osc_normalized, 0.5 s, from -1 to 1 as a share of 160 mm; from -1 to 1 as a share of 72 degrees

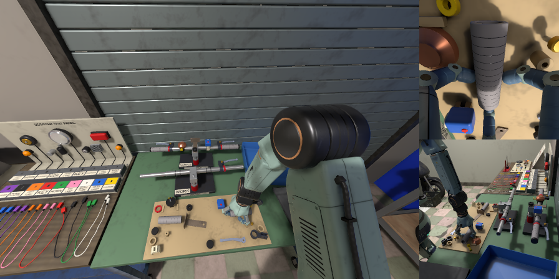R 350 72 12, 4 8 -100, -90 43 0, 40, tips 0 -28 133, 23 15 132, -24 14 133. Base. Camera 57 208 740, 77 -2 -64, -3 -100 0

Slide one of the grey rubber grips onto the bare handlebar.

[0.000, 0.000, 0.000, 0.000, 0.000, 0.000, 0.53, 0.000, 0.023, -0.007, -0.020, -0.013, -0.004, 0.023, -0.013, -0.005, 0.000, 0.000, 0.000]
